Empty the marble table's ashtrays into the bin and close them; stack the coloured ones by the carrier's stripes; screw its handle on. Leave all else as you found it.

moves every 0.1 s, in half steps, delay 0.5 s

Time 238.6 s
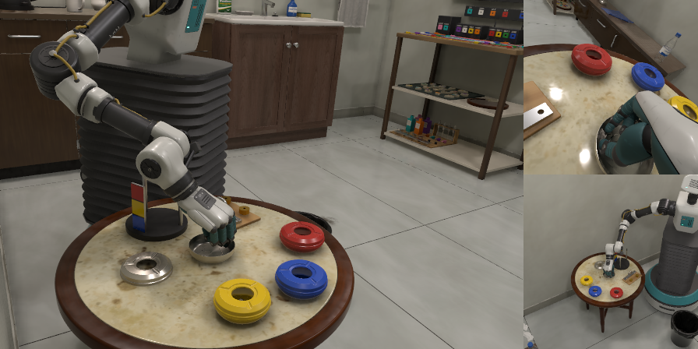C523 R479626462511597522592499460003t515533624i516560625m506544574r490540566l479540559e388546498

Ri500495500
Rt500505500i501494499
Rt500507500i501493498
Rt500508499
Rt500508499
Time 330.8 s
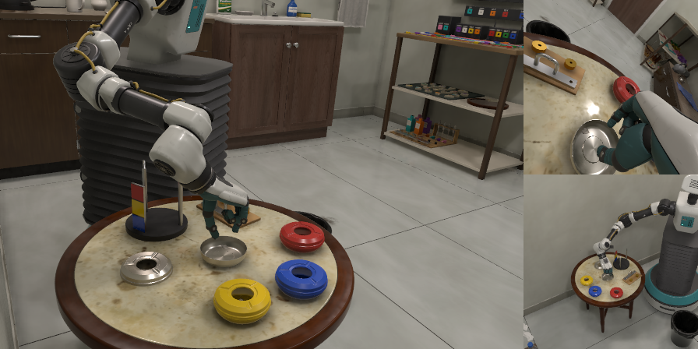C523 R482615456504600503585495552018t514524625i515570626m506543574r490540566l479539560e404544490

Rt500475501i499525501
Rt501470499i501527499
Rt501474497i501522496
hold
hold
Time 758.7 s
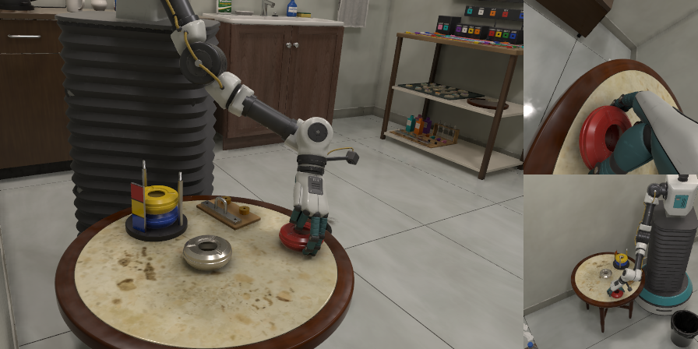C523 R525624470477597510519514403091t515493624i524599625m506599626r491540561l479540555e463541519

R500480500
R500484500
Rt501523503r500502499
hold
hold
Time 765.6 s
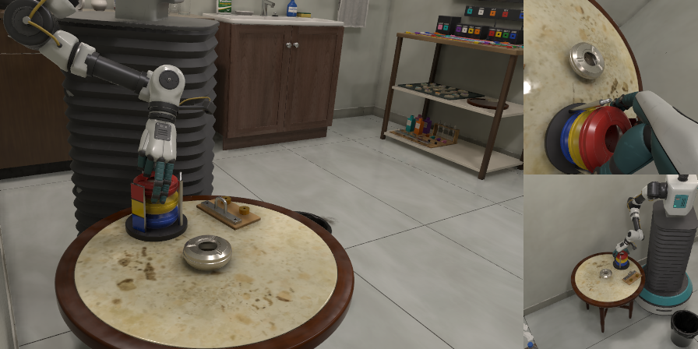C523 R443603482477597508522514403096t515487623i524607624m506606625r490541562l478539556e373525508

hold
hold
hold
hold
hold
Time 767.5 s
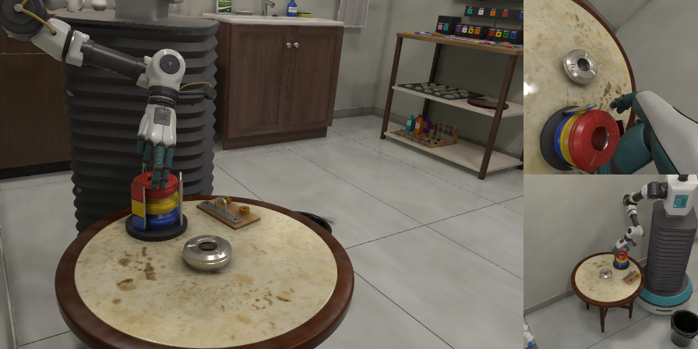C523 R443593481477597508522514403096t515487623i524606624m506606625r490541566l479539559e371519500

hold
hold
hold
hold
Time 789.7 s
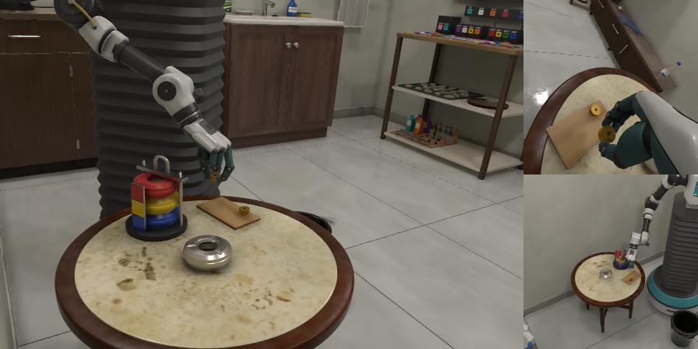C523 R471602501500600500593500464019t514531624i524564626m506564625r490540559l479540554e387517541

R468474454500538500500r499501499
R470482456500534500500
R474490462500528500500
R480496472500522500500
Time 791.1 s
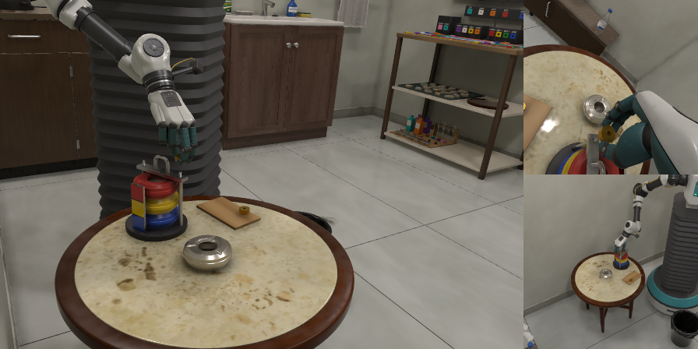C523 R456584479500600500559500419019t514531624i524564626m506564625r489542556l478542551e375495520

R502510500
hold
R500500502
hold
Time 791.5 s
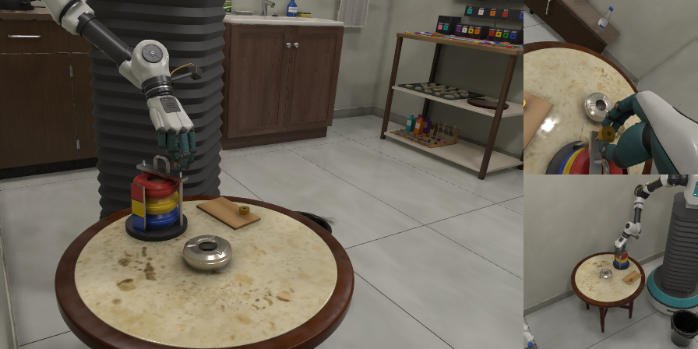C523 R455587479500600500559500419019t514531624i524564626m506564625r489542556l478542551e375499523

hold
hold
R502504500
R502508500498508500500
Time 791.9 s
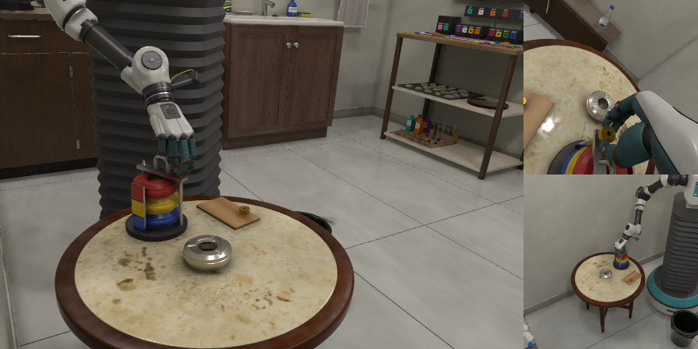C523 R455591479500600500559500419019t514531624i524564626m506564625r489542556l478542551e376501526

R502506502500548500500
R502500502500590500500
R502498502500610502500
R504498502500616502500
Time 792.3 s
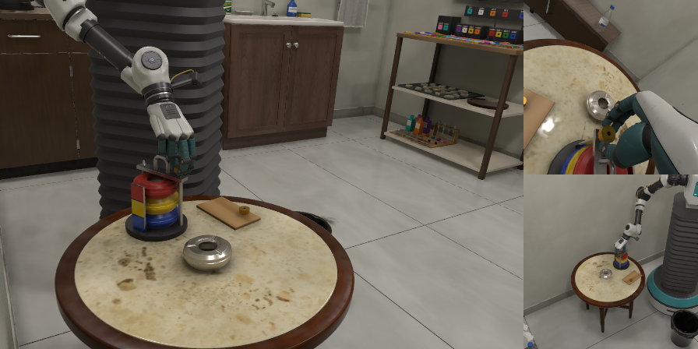C523 R455591479500600500559500419019t514531624i524564626m506564625r489542556l478542551e376501526

R504498500500616502500
R502498500500616502500
R502498500500618502500
R502498500500616502500
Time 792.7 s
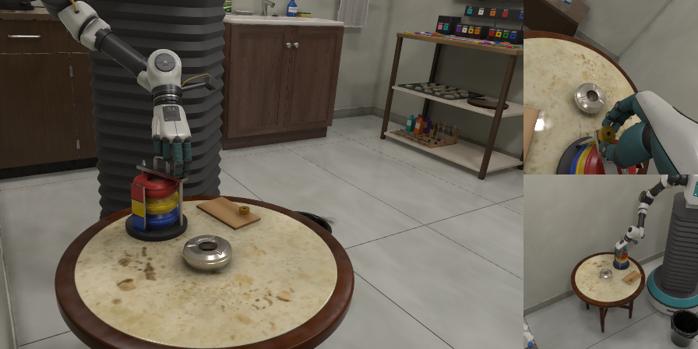C523 R455592479501600500521500402019t514530624i524564626m506564625r489542556l478542551e380508531

R502498500500616502500
R502498500500610500500
R500498500500570500500
hold
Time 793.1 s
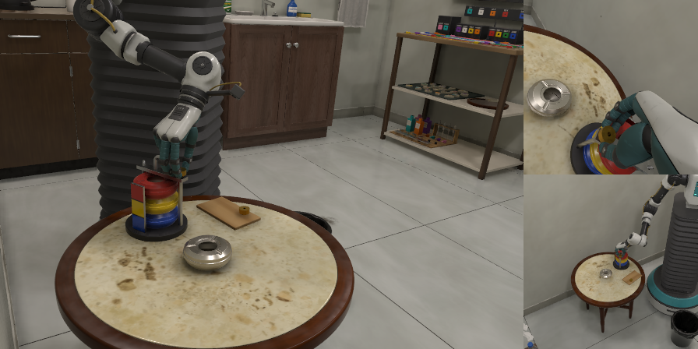C523 R456592479501600500442500419019t513530624i524564625m506564625r489542556l478542551e399520538

R500498502
R500498502500500500500
hold
R500498502500502500500t502508498i499495499m500496499
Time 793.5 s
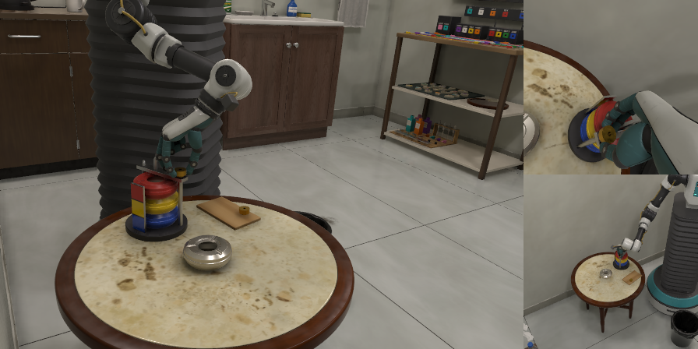C523 R456592479500600499403500476019t513530624i524564625m506564625r489542556l478542551e419521533

R500498502500506500500t499500500i500499500m500499500
R500498502500488500500t500498500i500502500m500502500
R500498500500448500500t500496500i500504500m500504500
R500498500500414500500m500504500
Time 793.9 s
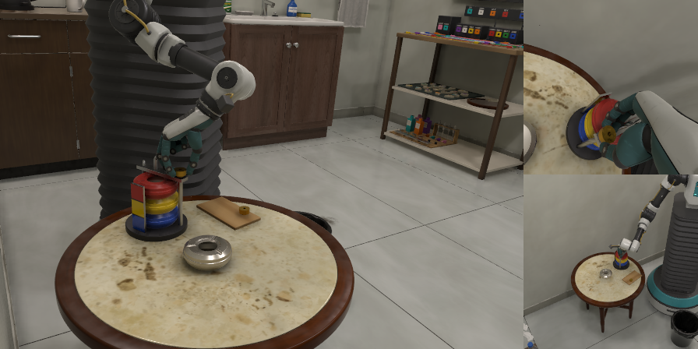C523 R456592479500600499401500488019t513530624i524564625m506565625r489542556l478542551e422520531

R498496502500402500500
R498494502500402500500t501498500m500499500r500500503l501498502
R498496502500402500500t502499500m500499500r500499504l500499502
R500496500500400500500t502500500r500498507l501498506
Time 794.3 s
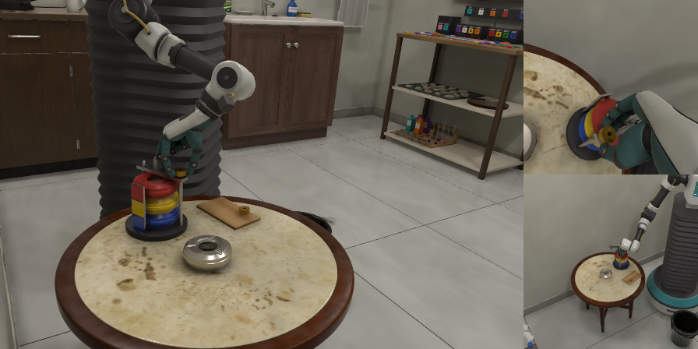C523 R456592479500600500402500482022t512528625i524565626m506566625r489542556l478542551e422520532

R500496500500402500500l500499504
R500496500500402498500r500500504
R500496500500402498500r500500502l500500502
R500496502500400498500r500500502
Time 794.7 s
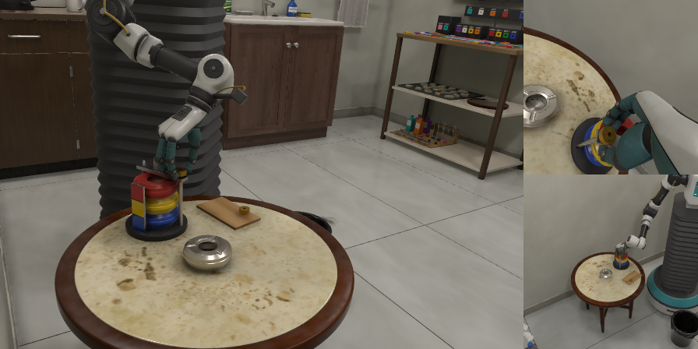C523 R456592479500600500436500424028t513525625i524568626m506568625r490542557l478541552e407522537

R500496502500402498500r500500502l501500502
R500496500500424498500
R500496500500460500500
R502496500l500500501
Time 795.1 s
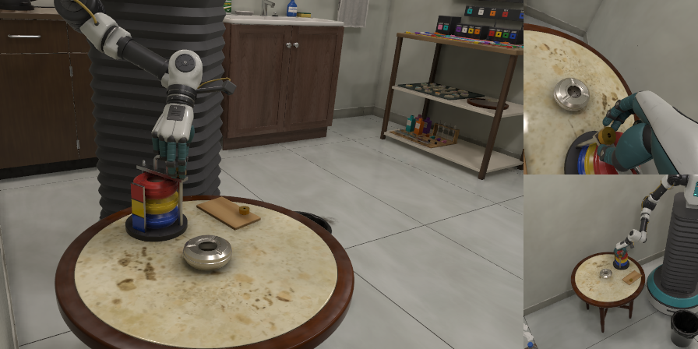C523 R456592479499600500500500400027t515525624i524568626m506568625r490541563l478539557e389516536

hold
hold
Rt500506500i500493500m500495500
hold
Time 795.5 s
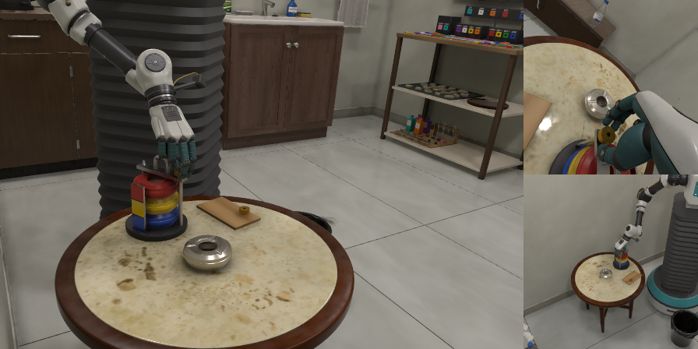C523 R455592479500600500557500418027t515525624i524568626m506568625r490541565l479539559e378504528

R502498500500502500500i500493500m500495500
R502498500500512500500i499497499m500499499
R500498502500550500500t501509497i499495498m500497498r500500499l501500499
R500498502500588500500t502516495i498493497m500495497r500500497l501500497
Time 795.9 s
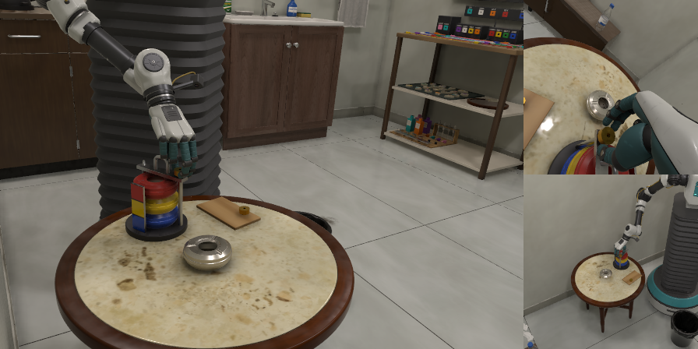C523 R455592479499600500558500419027t515526624i524568626m506568625r490541566l478539560e377503527

R502498502500610500500t503517495i498491497m500494498
R502498500498614500500i498490497r500500497
R502498500498614502500r500500497l501500498
R502496500500616502500l501501498
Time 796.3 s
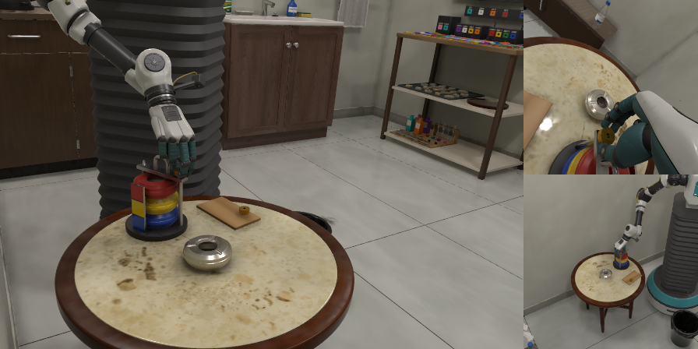C523 R456592479500600500555500417021t514528625i525563626m506564626r490541566l478539560e378504527

R502496500500616502500r500500497l500501498
R502498500500614500500r500501497l500500498
R502496500500614500500
R502496500500608500500t504516495r500501497l500501498
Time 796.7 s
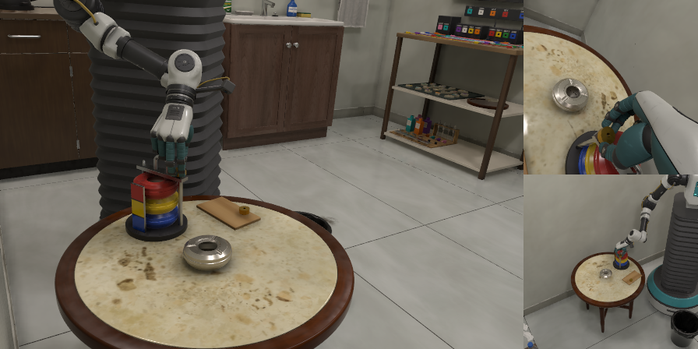C523 R455592479501600500488500401018t514530624i524563626m506563624r490540563l479539557e389516536

R500496500502570502500
R500496500
Rt505516495i498490497r500501499l500501498
Rt504511497i498492498m499497499r500501499
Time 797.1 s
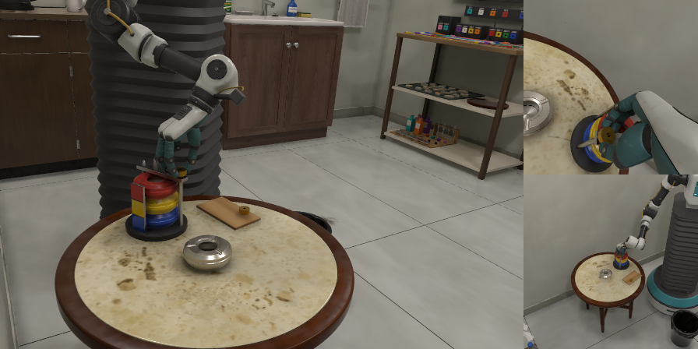C523 R456592479501600499414500449018t513530624i524563626m506563625r490541559l479540554e410522536

hold
R500496500498504500500t502506499i499496499m500498500l500500501
R500496500498508500500t499500500i500499500m501500500r500499501
R500496500500486500500t500498500i500502500m501502500
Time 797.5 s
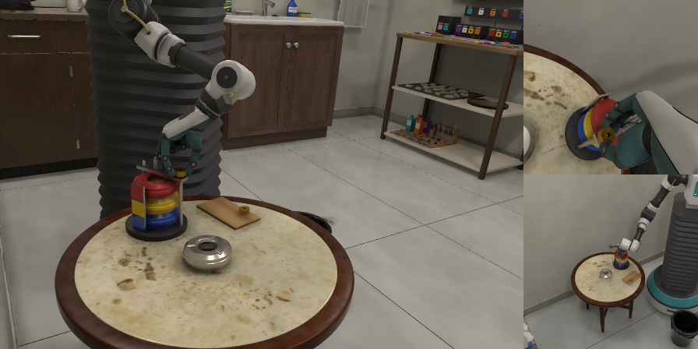C523 R456592479499600500401499488018t514530624i524563626m507563625r490542557l478541552e422520531

R500498500500446500500t500496500i500504500m500504500
R500498502500414500500
R500498502500404500500
R500496502500400500500i500502500r500500502l500500501
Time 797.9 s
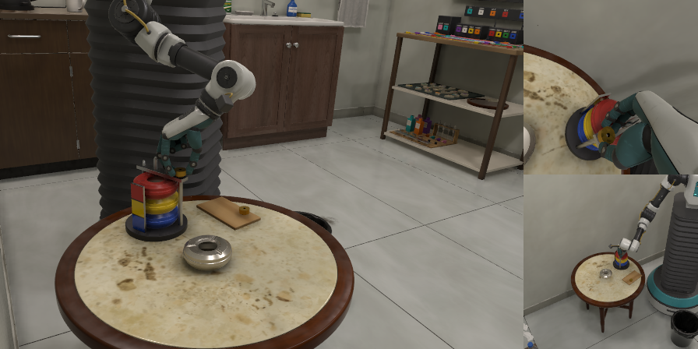C523 R456592479499600500401499490019t514529624i524564626m506563625r490542556l478542551e422520531

R500496502500400500500t501500500r500499504l501498505
R498498502500402500500i500500499m500501500l501499504
R498498502500402498500
R500498502500402498500r500500502l500500502
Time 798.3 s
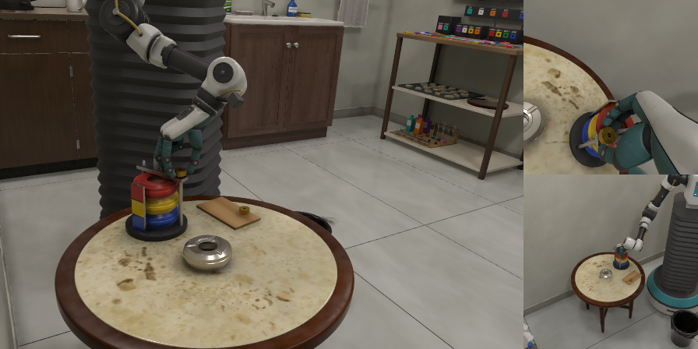C523 R456592479499600500413500451027t514526624i524568626m506567625r490541557l478542552e416521534

R502496502500402498500r500500502
R502498500500402500500
R500498500500402500500i499500500r500500502l500500501
R500496502500424498500r500500502l500500501
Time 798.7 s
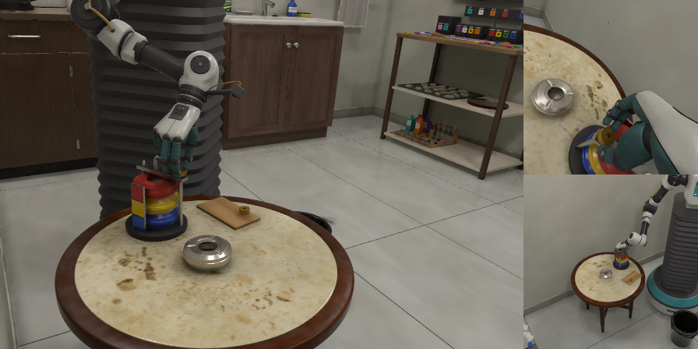C523 R456592479499600500466500406028t514525624i524568626m506568625r490540561l478540556e398520537

R500496502502460498500r500500502
Rr500500502
R500498500500500500500l501499501
R500498500
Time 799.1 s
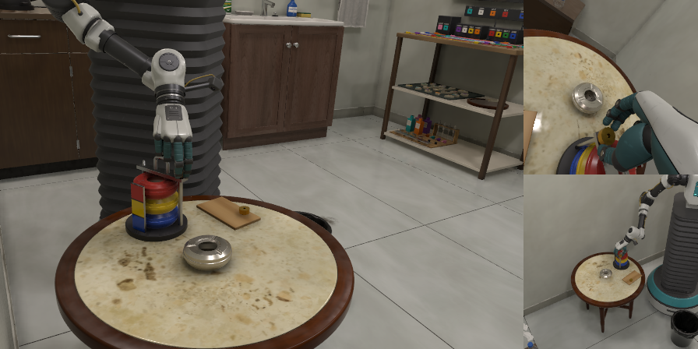C523 R456592479499600499535500406028t514525624i524568625m506568625r490540563l478540557e382510532

hold
Rt500505500i500496500m500495500
hold
Rt500505500i500496500m500495500
